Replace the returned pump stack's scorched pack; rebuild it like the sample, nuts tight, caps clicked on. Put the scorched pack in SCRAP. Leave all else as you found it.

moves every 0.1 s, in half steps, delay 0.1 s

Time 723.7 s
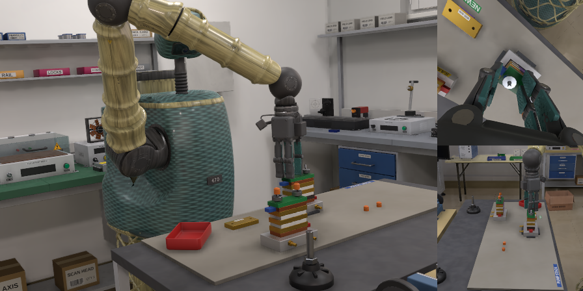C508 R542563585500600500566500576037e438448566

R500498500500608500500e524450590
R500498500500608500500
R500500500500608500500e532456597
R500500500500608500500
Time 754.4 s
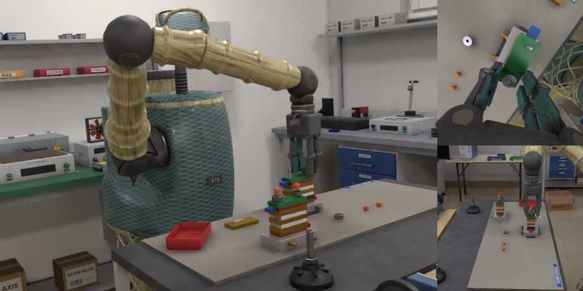C508 R555563593500600500437500578037e450474542

R500498500500608500500e499444549
R500498500500608500500
R502500501502608501500e504442559
R499498502500608500500e504444563
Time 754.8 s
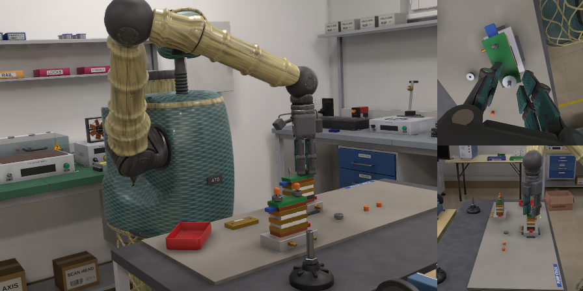C508 R555563593500600500515500599037e450462553

R500498500499608502500
R500498500500608500500e510444576
R502498501500608500500
R500500500500608500500e515448587
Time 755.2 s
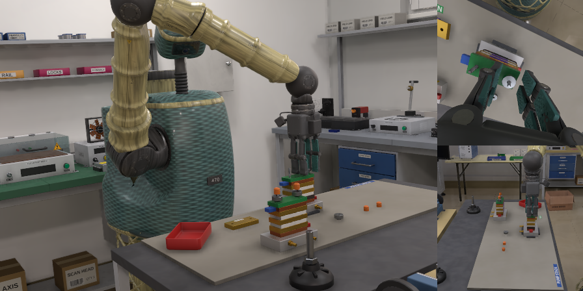C508 R555563593500600500583500556037e451449568

R500500500500608500500
R500500500500608500500e520454595
R500498500500608500500
R500498500500608500500e527464600
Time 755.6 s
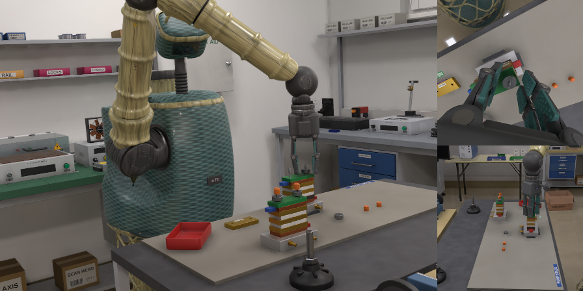C508 R555563593500600500597500476037e455438588

R500498500500606500500
R500500500500588500500
R500500500500564500500e518490560
R500500500500534500500
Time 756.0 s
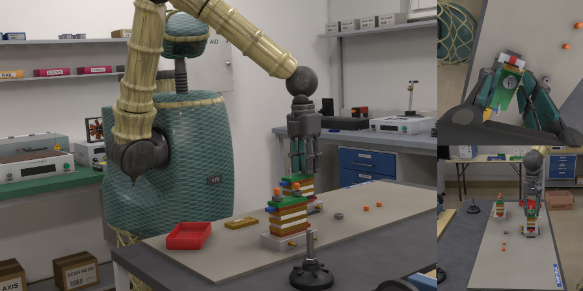C508 R555563593500600500557500418037e461431610

hold
R500500500500500500500
hold
R500500500500500500463
hold
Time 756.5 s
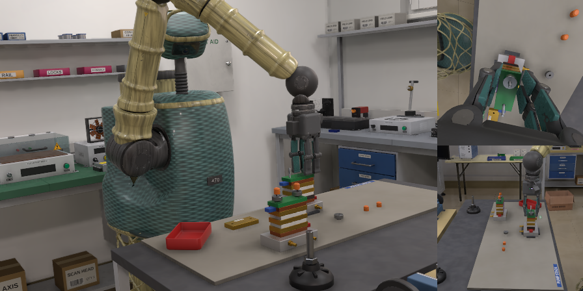C508 R555563593500600500549500413037e462431613

hold
hold
R502498501500496500500
R502498501500472500500
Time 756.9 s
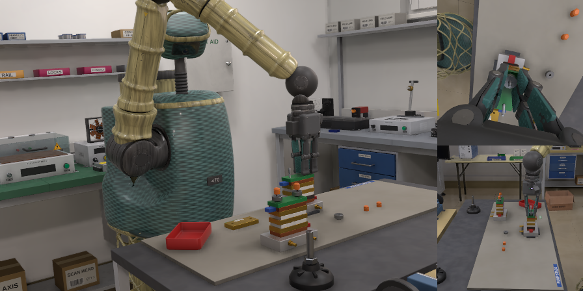C508 R554563593500600500549500413018e462431614

R502498501500444500500
R502500501500418500500e474518416
R501500503500400500500
R501500503503392499500e468536390
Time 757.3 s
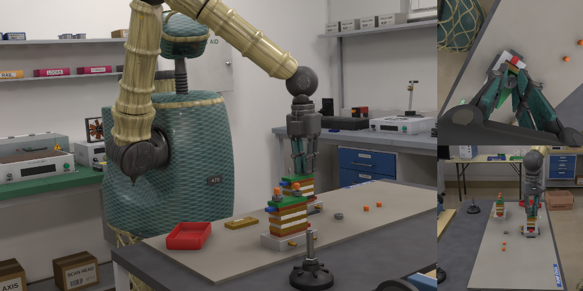C508 R555563593499600499584500445018e459433604

R501500503503390499500e472544387
R501500503502390501500e475550388
R501500503502390501500
R501500503503390499500e481558401
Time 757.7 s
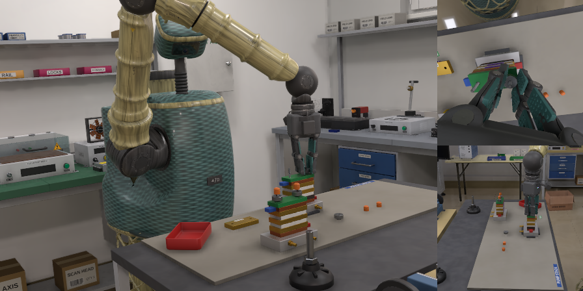C508 R555563593500600499597501525018e454441582

R501500503503390499500
R501500503502390501500e488564410
R501500503502390501500
R500500504503390499500e494566425
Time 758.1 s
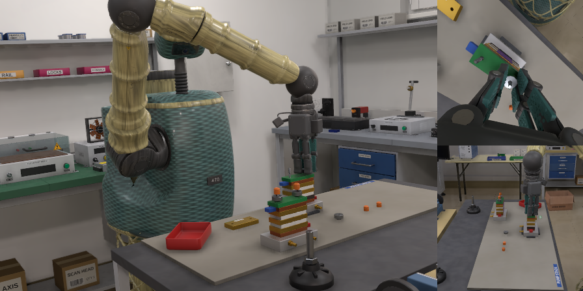C508 R555563593500600499547501588018e451453563

R500500504503390499500
R500500504503390499500e498566437
R500500504503390499500
R500500504502390501500e502564448
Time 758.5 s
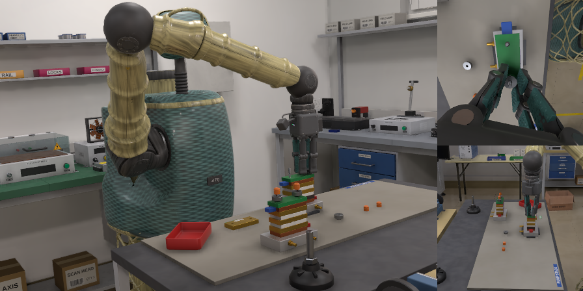C508 R555563592500600499467501594018e450466549

R500500504502392501500
R500500504503392499500e506560455
R500500504503390499500
R500500504502390501500e507556464
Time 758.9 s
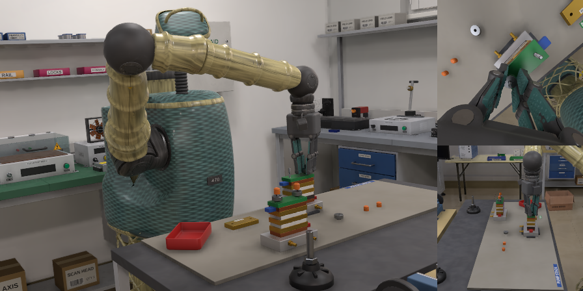C508 R555563592500600499408500540018e451479539

R500500504502390501500e508560467
R500500504503390499500
R500500504503392499500e507554470
R500500504503392499500
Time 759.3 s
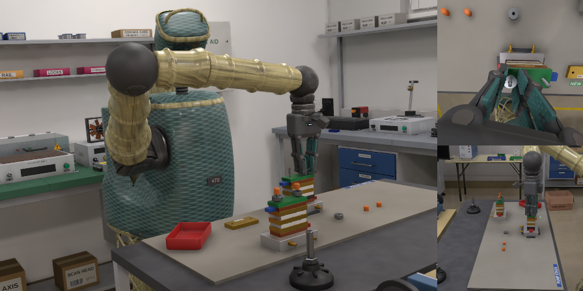C508 R555563592500600499409500459018e452490532

R500500504503396499500e510548478
R500500504501412498500
R500500504501434498500e507532488
R500500504502462501500
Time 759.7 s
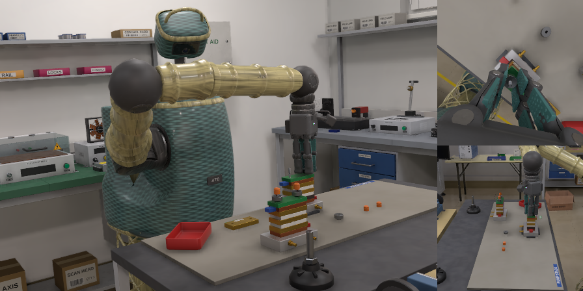C508 R555563592500600499458499409018e454499528

R500500504502486501500
hold
hold
R500500504500500500519
hold
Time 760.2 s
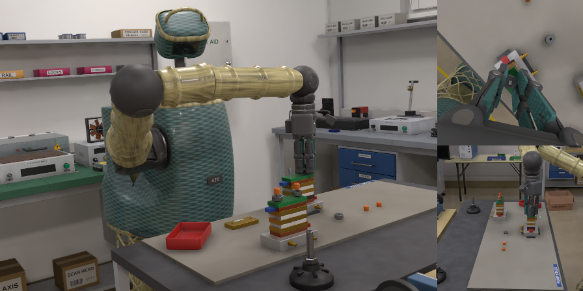C508 R555563592500600500468499405018e455502527

hold
hold
R499500502502512501500
R499500502502538501500
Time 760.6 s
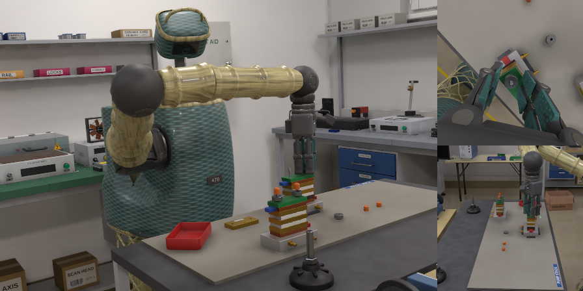C508 R555563593500600499468499405037e455502527

R500500500500566500500e492476510
R500498500500588500500
R500500500500600500500e491460518
R500498500499606502500
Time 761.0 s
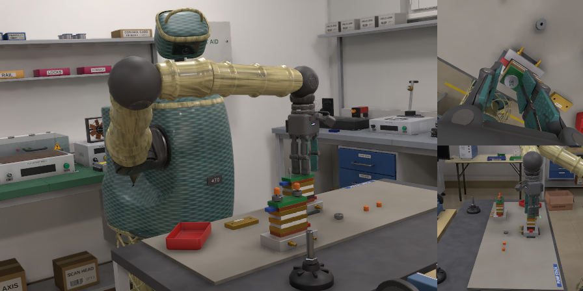C508 R555563593500600501429500429037e453496529

R500500500499608502500e494454523
R500498500500608500500
R500498500500608500500e491452529
R499498502500608500500e493452530
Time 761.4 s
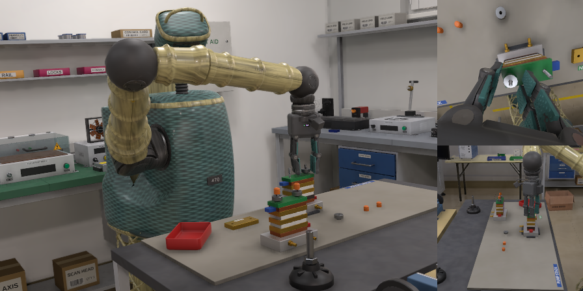C508 R555563593500600500400500503037e452486534

R502500501500608500500
R500500500499608502500e496444539
R499498502499608502500e495448541
R500498500500608500500
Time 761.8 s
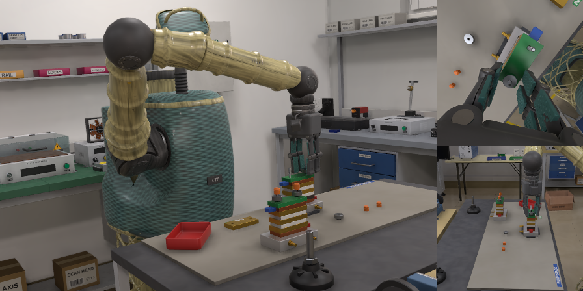C508 R555563593500600500434500575037e450474542

R500498500500610500500e496442550
R502498501500610500500
R502500501500608500500e502442558
R500498500500608500500
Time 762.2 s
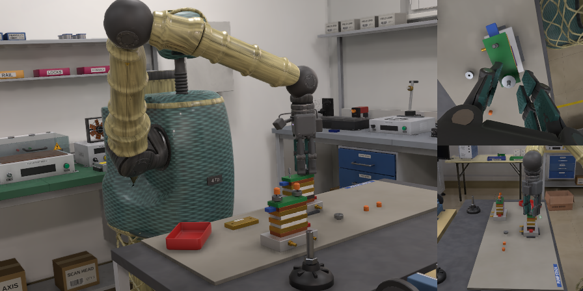C508 R555563593500600500511500599037e450462553

R498498499499608502500e507444569
R500498500499608502500
R502500501500608500500e511446579
R502498501500608500500
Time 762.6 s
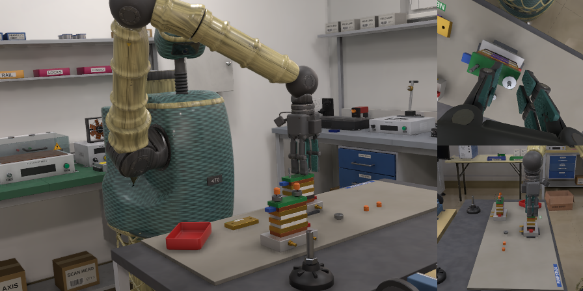C508 R555563593500600500581500559037e451449569

R500498500500608500500e516450589
R500498500500608500500
R500500500500608500500e523458598
R500500500500608500500
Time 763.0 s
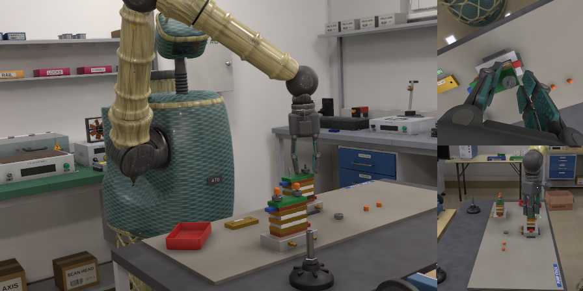C508 R555563593500600500598500480037e455438588

R500500500500600500500e526470597
R500498500500580500500
R500498500500556500500
R500500500500526500500
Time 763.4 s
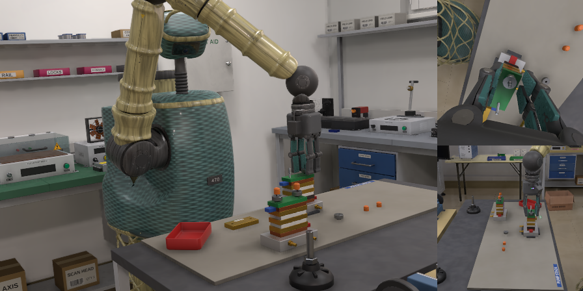C508 R555563593500600500559500419037e461432608

R500500500500506500500
hold
R500500500
R501500503500500500463
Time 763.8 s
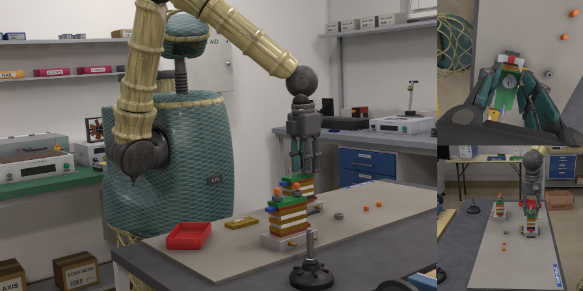C508 R555563593500600500549500413037e462431612

hold
hold
hold
R502500501500490500500e495502485
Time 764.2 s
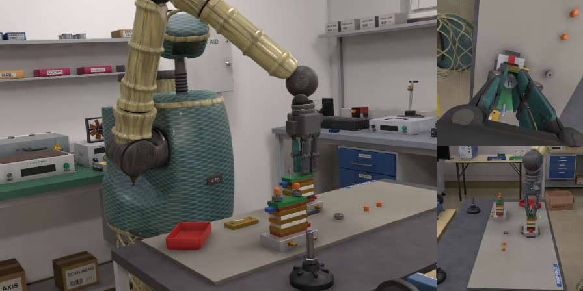C508 R555563593500600500549500413019e462431612

R502500501500464500500e486508458
R502500501500434500500
R502500501500410500500e473522411
R501500503501396498500
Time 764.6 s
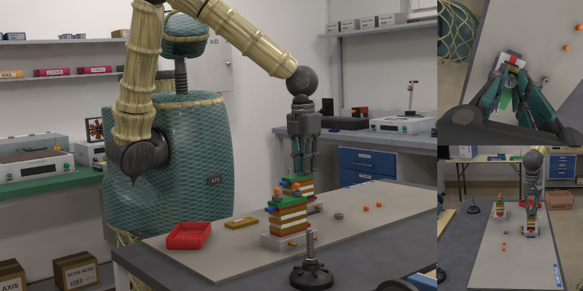C508 R555563593499600500570500429018e460433605

R501500503501392498500e470540391
R501500503501390498500
R501500503503390499500e477552395
R501500503502390501500e482558399
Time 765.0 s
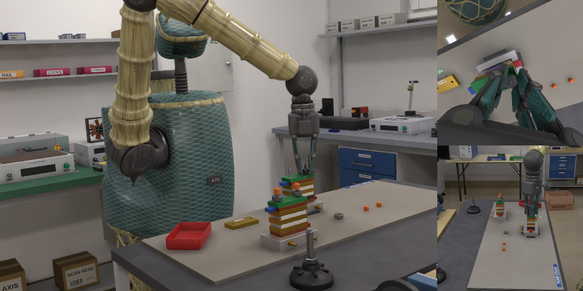C508 R555563593500600499600500501018e454440584

R501500503502390501500
R501500503502390501500e488562410
R501500503503390499500
R501500503503390499500e494566423
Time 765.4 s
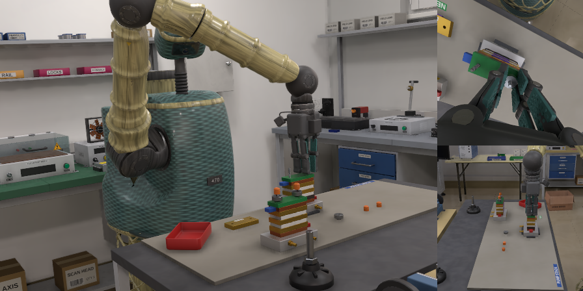C508 R555563593500600499567501574018e451452564

R500500504502390501500
R500500504502392501500e498566435
R500500504503392499500
R500500504503390499500e503564446
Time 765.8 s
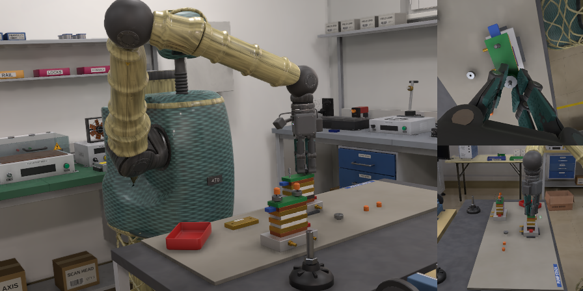C508 R555562593500600499491501600018e450465550

R500500504502390501500
R500500504502390501500e506560455
R500500504503390499500
R500500504503390499500e506558462
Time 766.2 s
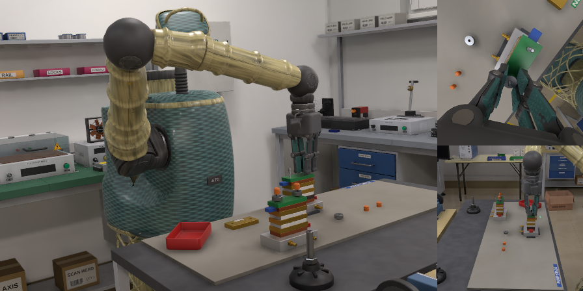C508 R555562592500600499421500561018e451478540

R500500504503390499500
R500500504503390499500e507556469
R500500504500390500500e509556471
R500500504501392498500
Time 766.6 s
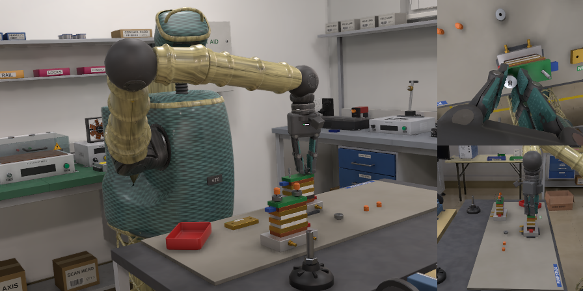C508 R555562592500600500402500482018e452489533

R500500504503394499500e508548477
R500500504502400501500e510548478
R500500504502418501500
R500502504501442498500
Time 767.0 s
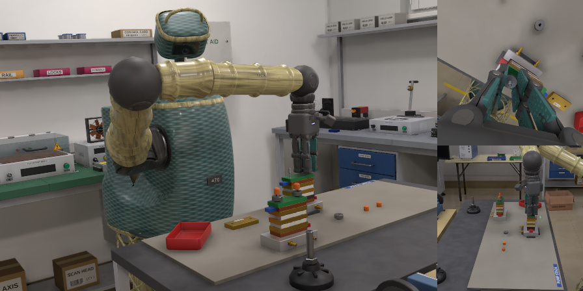C508 R555562592500600499444499417018e454499528

R500502504501468498500
R500502504502490501500
hold
hold
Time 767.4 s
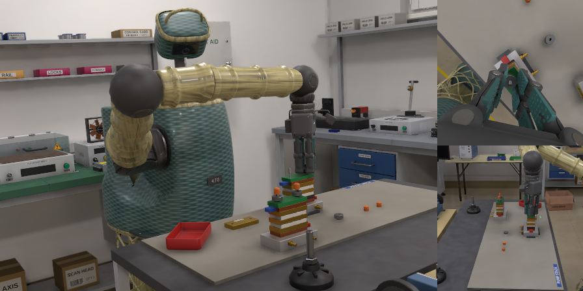C508 R555562592500600499468499405018e455502527

R500502504502500501519
hold
hold
R499500502
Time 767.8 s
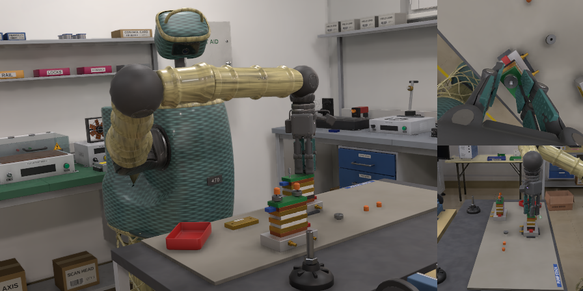C508 R555563593500600500468500405038e455502527

R499498502500508500500e501504498
R500498500500534500500e497494501
R500500500500562500500
R499500502500584500500e493464514
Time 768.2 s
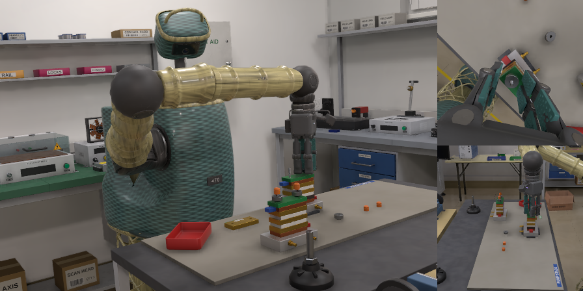C508 R555563593500600500458500409037e455502527

R499498502500596500500
R500500500499604502500e492456521
R500498500499608502500
R502498501500608500500e491454524
